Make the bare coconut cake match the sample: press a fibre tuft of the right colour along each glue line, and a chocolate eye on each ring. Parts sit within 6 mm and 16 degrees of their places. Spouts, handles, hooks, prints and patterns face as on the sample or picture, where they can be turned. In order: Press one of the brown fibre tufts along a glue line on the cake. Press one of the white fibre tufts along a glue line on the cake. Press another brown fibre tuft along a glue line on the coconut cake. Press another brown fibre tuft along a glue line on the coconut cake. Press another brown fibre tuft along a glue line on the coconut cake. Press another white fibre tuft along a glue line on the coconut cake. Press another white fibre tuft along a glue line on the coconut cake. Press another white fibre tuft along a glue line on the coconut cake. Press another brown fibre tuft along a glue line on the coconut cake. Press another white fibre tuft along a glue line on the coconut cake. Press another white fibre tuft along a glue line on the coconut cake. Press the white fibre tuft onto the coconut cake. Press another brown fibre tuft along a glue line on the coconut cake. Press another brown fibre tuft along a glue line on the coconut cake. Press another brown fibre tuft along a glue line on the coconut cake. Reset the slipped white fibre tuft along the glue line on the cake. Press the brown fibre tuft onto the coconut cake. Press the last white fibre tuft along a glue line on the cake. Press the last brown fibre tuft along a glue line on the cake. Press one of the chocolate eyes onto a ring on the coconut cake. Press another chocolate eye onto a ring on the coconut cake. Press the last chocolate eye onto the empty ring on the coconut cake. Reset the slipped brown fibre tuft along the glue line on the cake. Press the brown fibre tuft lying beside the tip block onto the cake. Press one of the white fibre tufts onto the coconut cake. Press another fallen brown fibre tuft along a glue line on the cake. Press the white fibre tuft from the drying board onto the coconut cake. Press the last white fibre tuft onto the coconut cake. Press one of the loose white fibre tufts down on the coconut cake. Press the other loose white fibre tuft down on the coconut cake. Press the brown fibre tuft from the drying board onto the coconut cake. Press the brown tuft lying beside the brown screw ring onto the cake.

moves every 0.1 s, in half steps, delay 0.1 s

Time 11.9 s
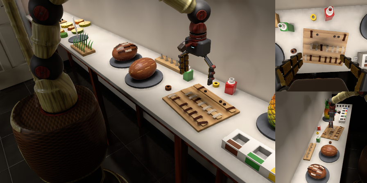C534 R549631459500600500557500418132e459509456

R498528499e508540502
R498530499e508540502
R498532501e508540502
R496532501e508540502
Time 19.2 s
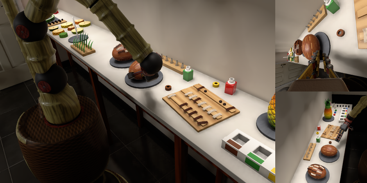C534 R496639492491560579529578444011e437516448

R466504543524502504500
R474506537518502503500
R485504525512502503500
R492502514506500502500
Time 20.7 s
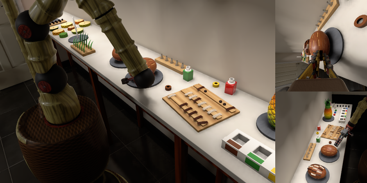C534 R488641503490542590524589462011e443521448

R497500512
R496502522500502500500
R495504517
R497502510
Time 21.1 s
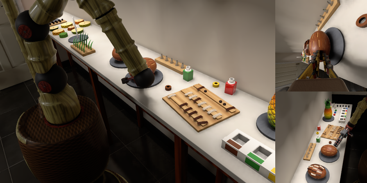C534 R488641505491542590524589462011e444521449

hold
hold
R498498501
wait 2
R498498501500500500507
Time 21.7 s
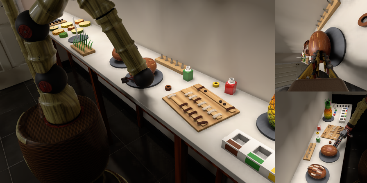C534 R488642506491542591524589461011e444521449

hold
hold
hold
hold
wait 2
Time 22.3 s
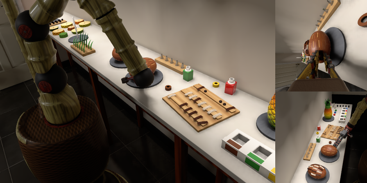C534 R488642506491541591524589462018e444522449

hold
hold
hold
R498496499
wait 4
R499492487
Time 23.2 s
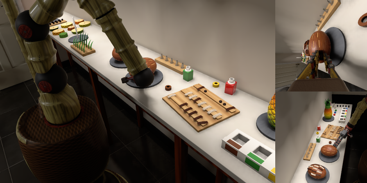C534 R488642506491542591524589461018e444521449

R500488475498500499500
R511484468492500498500
R520484462486498496504
R538488458478496496500
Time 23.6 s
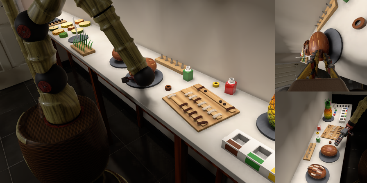C534 R491639500491546588525587457018e441519448

R550492457472496495500
R558494461469496494500
R559494466467496493500
R558496470465496493500
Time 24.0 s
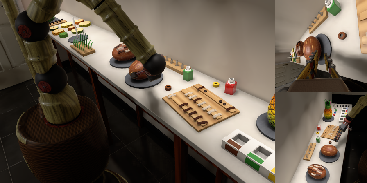C534 R503639491491565575530574440022e439516449

R557498473465496493500
R554498477465496493500
R554500477465496493500
R554502477465496493500
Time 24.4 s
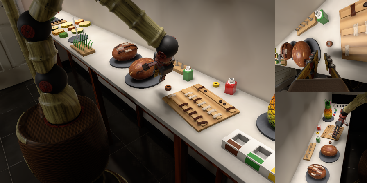C534 R515639485492583555535554424022e440514452

R553502479465496493500
R555504479465496491500
R556508477465496491500
R557510478465494493500
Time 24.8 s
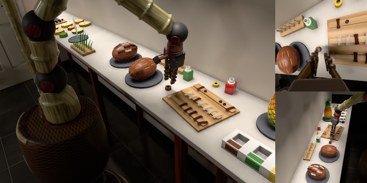C534 R526640481494594534540534415022e444515455

R558514476465496493500
R556522475467496493500
R551526478471496492500
R538528483479498494500
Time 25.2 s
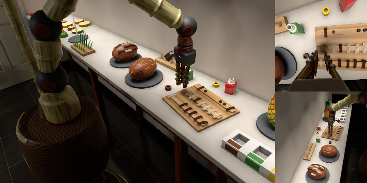C534 R541646475498600507544507411022e454520460

R520524489486498496500
R506518493492498498500
R499508498
R496502501498500499500
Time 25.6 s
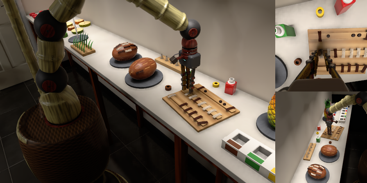C534 R544650473500600500546500411022e457522462

hold
hold
hold
R496508499500504500500
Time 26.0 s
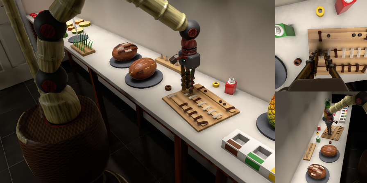C534 R544650473500600500546500411022e457522462

R497520497500506500500
R497520497
R498510499
R498502501
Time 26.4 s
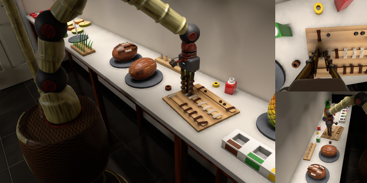C534 R544654473499600500543500410022e459524462

hold
hold
R498498499500500500494
R498496499
hold
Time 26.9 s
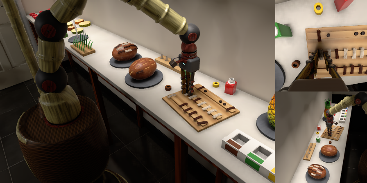C534 R544654473500600500543500410022e459524462

hold
hold
hold
hold
R498496501501500498493
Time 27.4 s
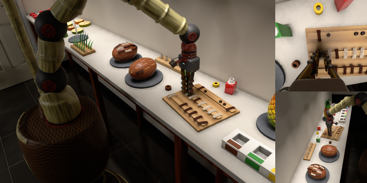C534 R544654473500600500543500410016e459524462

hold
hold
hold
hold
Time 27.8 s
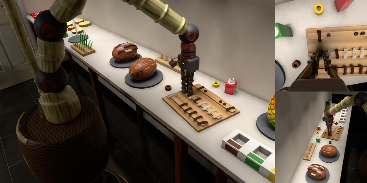C534 R544654473500600500543500410012e459523462

hold
hold
hold
R498492499
R498484499
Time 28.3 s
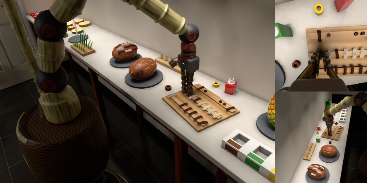C534 R544654473500600500543500410011e458523462

R493470504503500503500
R482456512511498507500
R470452519520498509500
R457458528526498513500
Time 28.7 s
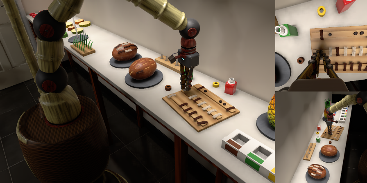C534 R541646476496600508544509410011e455520461

R452466533529496516500
R451474537532496519500
R449478536532496519500
R450482534532494519500
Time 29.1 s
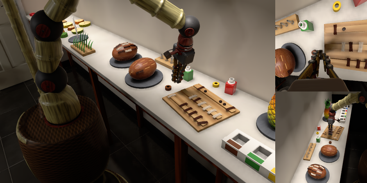C534 R532641483485595527544530415011e453519458

R452484535534494519500
R452488535534496519500
R451488537532496519500
R451490539532496519500
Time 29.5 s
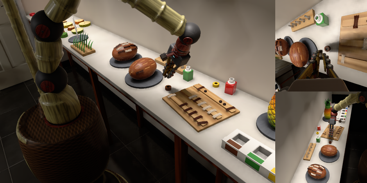C534 R521637491471582550540558429011e455520455

R448492540535496517500
R448494542535496517500
R447498544532496519500
R447502546528496518500
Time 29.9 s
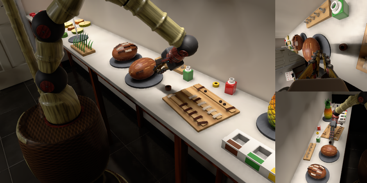C534 R510636501460563567533578447011e459524454

R454504542524496512500
R464504534518498509500
R476504523511498505500
R486504513505500503500
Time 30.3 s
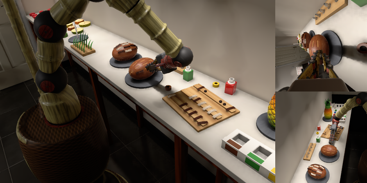C534 R503638508454550573528586458011e461527456

hold
hold
hold
R489504512
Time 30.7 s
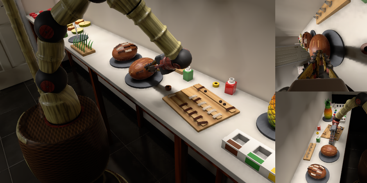C534 R502638509454549574527587459011e462527456

R482508520502500501500
R485506519
R491502510500500500500
hold
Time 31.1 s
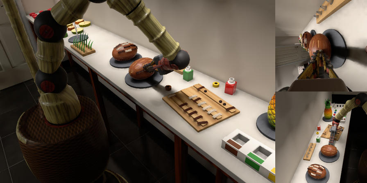C534 R500640511454549574527587460011e462527457

hold
R494500507
R495500505500500500507
R495500503
hold
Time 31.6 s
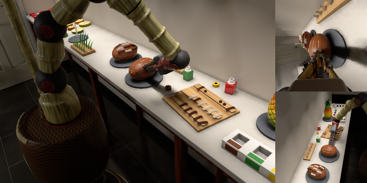C534 R500640511454549574527587459011e462527457

hold
hold
R497498503
hold
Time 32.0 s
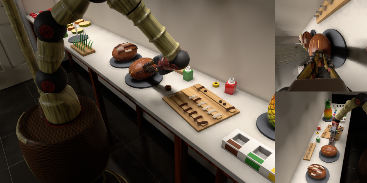C534 R500640511454549574527587460018e462527457

hold
R498498501
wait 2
R498496499
hold
R498496499
R502492494
R505488487
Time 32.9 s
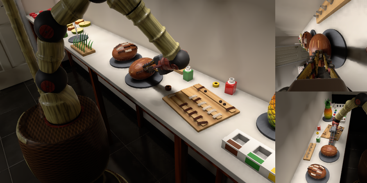C534 R500640512454549574527587460018e462527457

R513486472495500497500
R521486460489500495500
R531486446484502492500
R536490433478504488500
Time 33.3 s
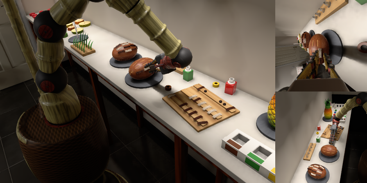C534 R504637505456554572529584455018e460525454

R540494426475502485500
R540498426471502484500
R539500430469504484500
R536500433467504483500
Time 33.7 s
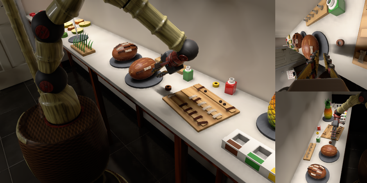C534 R513637489464571561536571439018e456521451

R534502434467502483500
R533502436470502482500
R533504438470504482500
R533506438467504483500
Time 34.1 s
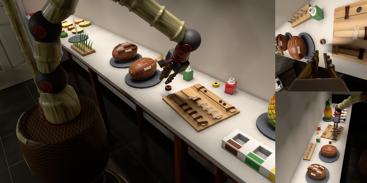C534 R520638476474585546541553426018e452519450

R535508437467504483500
R536510435468504481500
R537514431468502481500
R537518429469502484500
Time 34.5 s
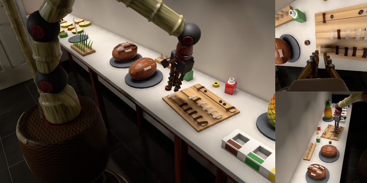C534 R528640462486596526544529415018e449517451

R538524433471504484500
R534528441475502485500
R521528458482502489500
R511526474487502493500
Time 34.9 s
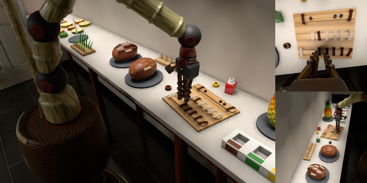C534 R537646446498600505544505410018e452519450

R503518488
R498508499496500499500
hold
R498498501
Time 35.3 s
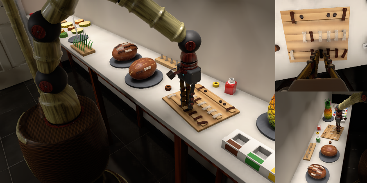C534 R538650444500600500543500410018e453520450

hold
hold
R496510499501504498500
R496520499501508498500
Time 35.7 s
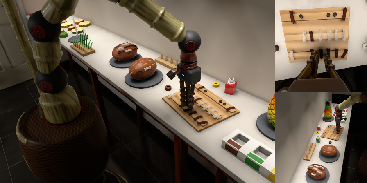C534 R538650444500600500543500410018e453520450

R496518501500506500500
R498510501
hold
R496500501
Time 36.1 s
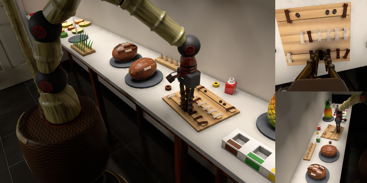C534 R538654443500600500540500408018e454521450

hold
hold
R496498501500500500497
R496496501
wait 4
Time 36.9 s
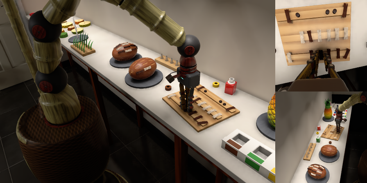C534 R538654444500600500540500408015e454521450

hold
R498494499
hold
hold
R498496501
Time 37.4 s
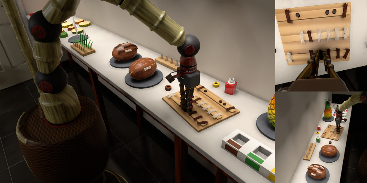C534 R538654443500600500540500408015e454521450

hold
hold
hold
R498496501500500500494
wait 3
R498496499
